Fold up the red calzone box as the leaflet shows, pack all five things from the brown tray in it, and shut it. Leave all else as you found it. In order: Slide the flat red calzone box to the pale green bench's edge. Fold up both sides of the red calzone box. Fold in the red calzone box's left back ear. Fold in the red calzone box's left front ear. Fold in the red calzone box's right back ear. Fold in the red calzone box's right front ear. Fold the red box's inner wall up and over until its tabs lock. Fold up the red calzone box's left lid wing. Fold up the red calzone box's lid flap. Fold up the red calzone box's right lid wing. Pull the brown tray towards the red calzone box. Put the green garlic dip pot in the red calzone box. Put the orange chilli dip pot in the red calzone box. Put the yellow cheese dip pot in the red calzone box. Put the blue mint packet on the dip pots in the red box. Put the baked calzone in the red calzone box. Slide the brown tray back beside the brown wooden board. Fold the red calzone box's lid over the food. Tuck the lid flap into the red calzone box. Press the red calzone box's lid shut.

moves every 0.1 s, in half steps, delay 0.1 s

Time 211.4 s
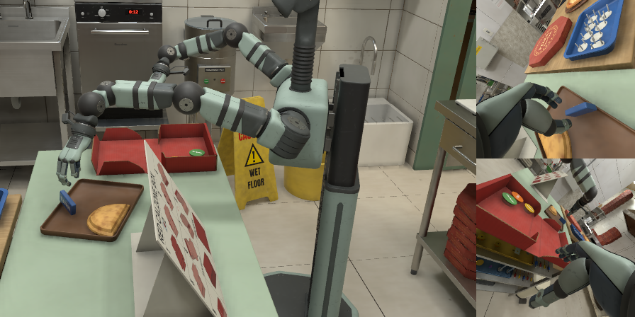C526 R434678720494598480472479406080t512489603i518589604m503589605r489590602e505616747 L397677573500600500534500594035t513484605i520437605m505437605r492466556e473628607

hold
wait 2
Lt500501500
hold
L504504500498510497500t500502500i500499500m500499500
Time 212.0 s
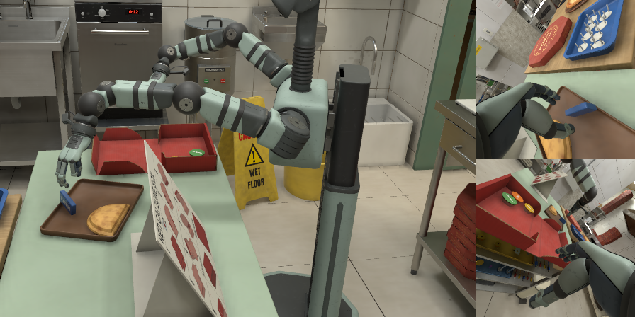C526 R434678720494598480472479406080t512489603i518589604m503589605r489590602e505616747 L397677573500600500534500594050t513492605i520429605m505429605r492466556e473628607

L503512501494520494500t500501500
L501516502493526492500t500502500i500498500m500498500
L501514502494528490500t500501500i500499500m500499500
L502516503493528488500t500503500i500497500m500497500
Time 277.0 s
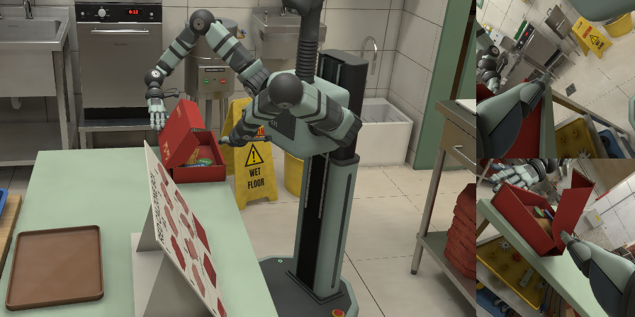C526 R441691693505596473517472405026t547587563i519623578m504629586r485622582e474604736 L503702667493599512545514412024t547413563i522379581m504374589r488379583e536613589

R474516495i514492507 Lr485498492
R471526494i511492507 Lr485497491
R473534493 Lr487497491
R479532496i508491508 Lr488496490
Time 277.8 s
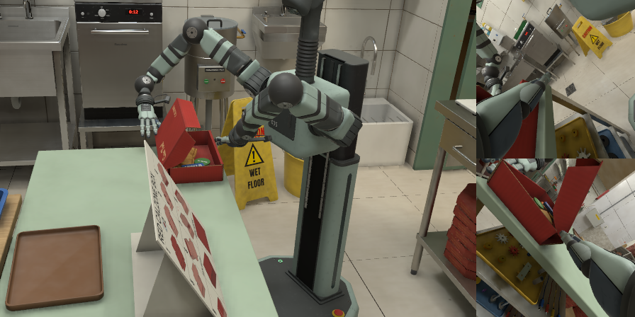C526 R433697692506596472517472406026t547587563i528623578m504629586r485622582e468612737 L502702667494599512545514412024t547413563i522379581m504374589r482377577e536613589

R531506505i504491510 Lm500501500r492498498
R531506505i505490511 L489498497m500497496
R531508505i506489511 L489498497r491498497
R525510504i506488513 L488498495r491498497
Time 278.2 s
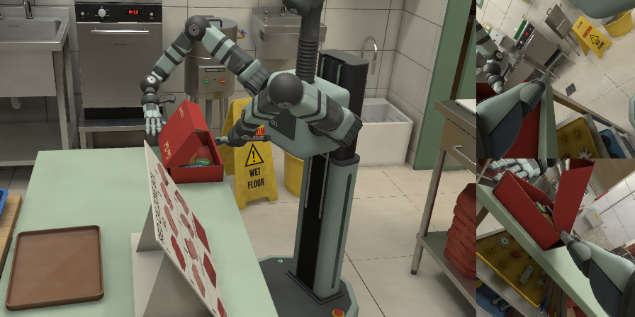C526 R438696692506596472517471406026t547587563i523624576m504629586r485622582e470609737 L502702667493599512545514412023t547413563i522379581m504376591r484378580e536613589

R521510504i505487513
R514510504i503487513
Ri503486514 Lm500501500r492499498
Lr492498496
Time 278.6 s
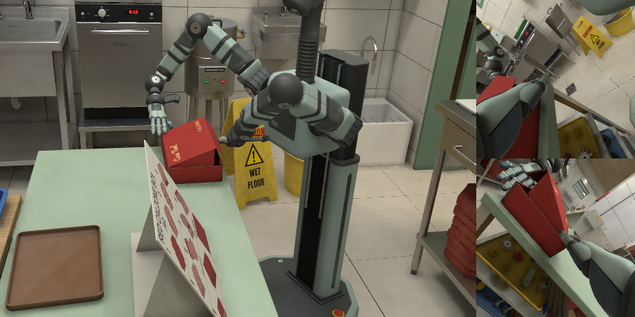C526 R442696693505596472518471406026t547587563i523623578m504629586r485622582e471607736 L501702667494599512545514412024t547413563i522379581m504374589r484378580e536613589

Ri504486514 Lr492498497
Ri505485514 Lm500495494
Ri505484515
R505508501 Lr492499498
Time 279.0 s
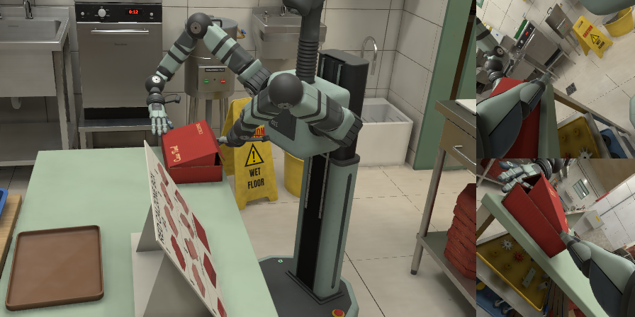C526 R442696693505596472518471406026t547587563i522622579m504629586r485622582e471607736 L501702667493599512545514412023t547413563i522379581m504376592r485377581e536613589

R506500499505496501500i505484515 L497498499r492500498
R508494498i505484515 L500498500m500501500r492499498
R513490499i505485513 L502498499m500498497
R518490503i505485511 L502498499m500501500r493500499
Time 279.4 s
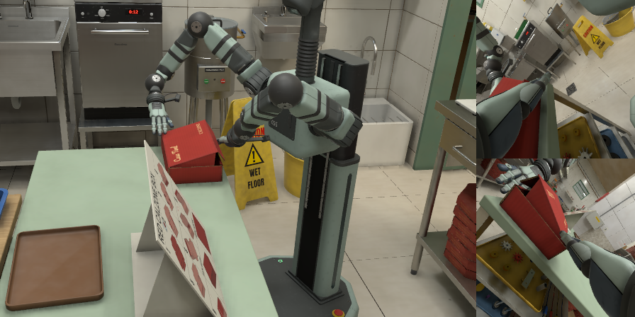C526 R442695692506596472518471406024t547587563i522618584m504629586r485622582e472606736 L501702667493599512546514412024t547413563i522379581m504374589r484377581e536613589

R524490505i506489508 L503498501m500496495r493499497
R528490504i506492506
R529490506i506495503 L503498498r495500499
R528490504i505497502
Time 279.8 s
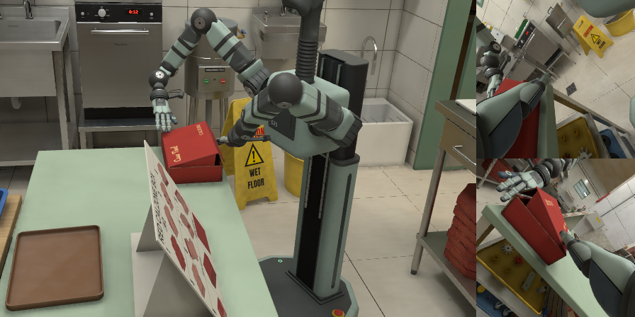C526 R446692693505596473518472406020t547587563i523612590m504629586r485622582e476602735 L501702667493599512546514412023t547413563i522379581m504375590r483377580e536613589

R528490504i503497502
R523492503i503501499 Lr497500500
R513496502i503502498
Ri503503497 Lr498501501
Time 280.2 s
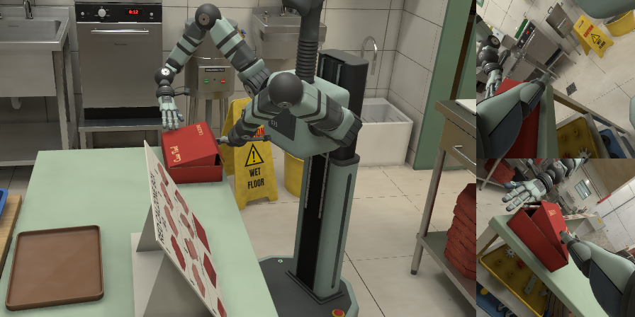C526 R451689694505596473519473406020t547587563i526611590m504629586r485622582e479598734 L502702667493599512546514412024t547413563i522379581m504374590r482377580e536613589

Ri502503498
Ri501502498 Lr499501501
Ri499501499 Lr500501501
Ri499501499
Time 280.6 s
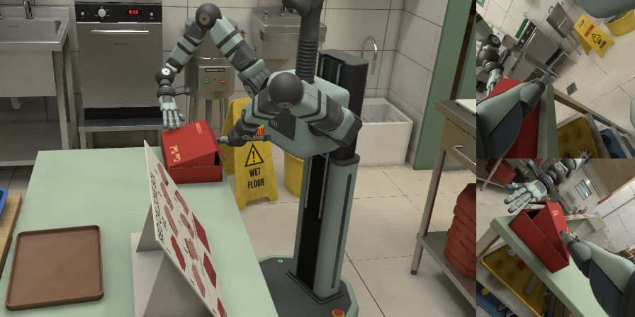C526 R451689695506596474519473406022t547587563i528616586m504629586r485622582e479598734 L501702667493599512547514413024t547413563i522379581m504374589r482378581e537613589

R503500501i498501499 Lr501501501
Ri498502499
Ri497502498 Lr502500500
Ri497502498
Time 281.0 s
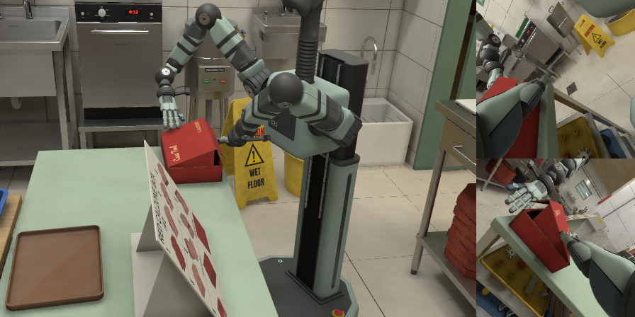C526 R451690695506596474519473406024t547587563i525619583m504629586r485622582e479598734 L501702667493599512547514413024t547413563i522379581m504374589r483379582e537613589

Ri496501498
hold
L511488496500498500500
Ri500501497 L521472492
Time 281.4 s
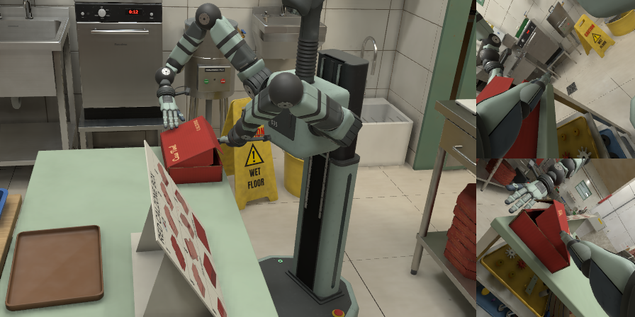C526 R451689695506596474519473406024t547587563i521620583m504629586r485622582e479598734 L501702667493599512547514413024t547413563i522379581m504374589r485379582e537613589

L522458494
Ri501501497 L519450501
Ri501501497 L510448501500498500500m500501500
Ri502501496 L503450501m500497496
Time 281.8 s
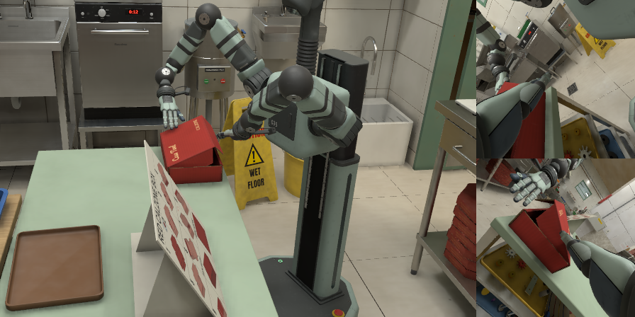C526 R451689695506596474519473406024t547587563i520620583m504629586r485622582e479598734 L505694666493599512548514413024t547413563i522379581m504374589r485379582e543606588

R502500499 L492464498
Ri502500497 L483484494
Ri502501497 L477496493
Ri502499500 L475500494
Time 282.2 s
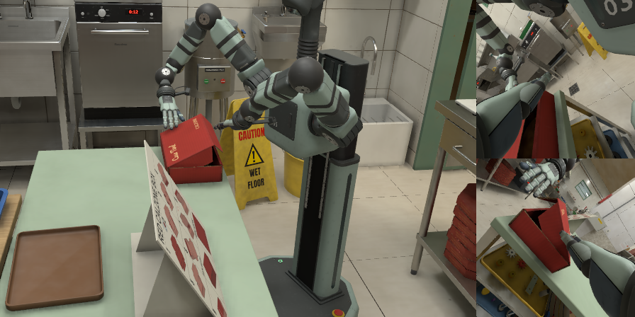C526 R451690695506596474519473406025t547587563i521621579m504629586r485622582e479599734 L503687666493599512549514414024t547413563i522379581m504374589r485379582e548602588

Ri502499501 L476500495m500501500
Ri503498503 L476498495
L479498496r499500500
Ri504497505 L482498497m500495494
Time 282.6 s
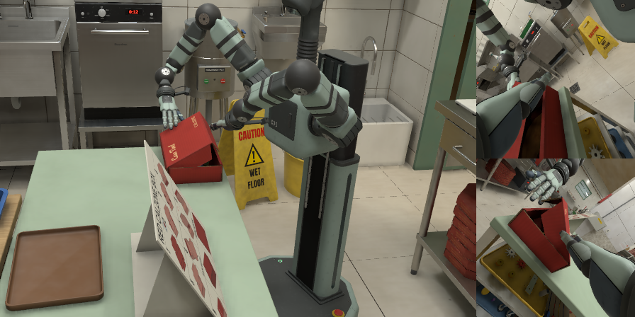C526 R451689695506596474519473406026t547587563i521623576m504629586r485622582e479598734 L497687664493599512548514414023t547413563i522379581m504376592r486380583e546604589

L486498496500500500500
Ri505496506 L489498497
R506504499 L496498498r497498498
R506508499i505495506 L504500500r497497497
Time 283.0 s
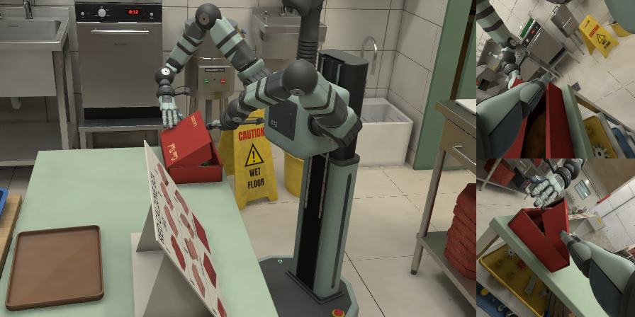C526 R451689695506596473519473406026t547587563i521623577m504629586r485622582e479599734 L494687664493599512548514413024t547413563i522379581m504374589r487381584e545604589

R506512499i506494508 L509504499m500501500
R504514500 L509508499m500498497r497496495
R504514500 L507508500m500501500r496497496
R503514498i505494508 L505508501m500496495
